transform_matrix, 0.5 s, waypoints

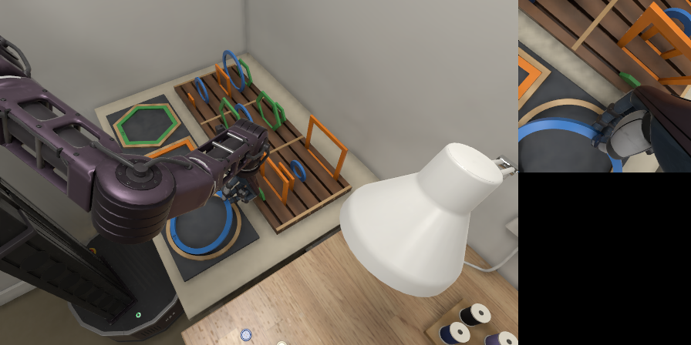R 296 -397 938, -67 23 -70, 67 -23 -71, 2, tips 13 33 104, 21 47 106, 6 48 106, -9 36 47, -18 35 43. Base. Camera 78 -711 1567, 42 40 -82, 68 -73 -1
matrix: 0.324 0.666 -0.672 0.296 0.946 -0.228 0.230 -0.397 0.000 -0.710 -0.704 0.938; gripper: 0.002; thumb: 0.013 0.033 0.104; index: 0.021 0.047 0.106; middle: 0.006 0.048 0.106; ring: -0.009 0.036 0.047; little: -0.018 0.035 0.043
base: 0.000 0.000 0.000

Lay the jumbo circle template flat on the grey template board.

matrix: 0.324 0.687 -0.650 0.304 0.946 -0.238 0.220 -0.399 -0.003 -0.686 -0.727 0.900; gripper: 0.006; thumb: 0.013 0.029 0.104; index: 0.020 0.050 0.106; middle: 0.005 0.051 0.106; ring: -0.009 0.035 0.047
